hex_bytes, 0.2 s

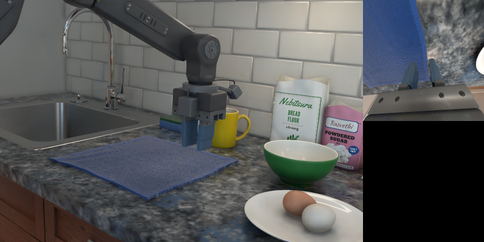R 41 221 777, 0 100 0, 78 0 -63, 28. Camera 1213, 1 23 97, 100 -4 0

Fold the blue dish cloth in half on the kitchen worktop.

802802827800800800B49
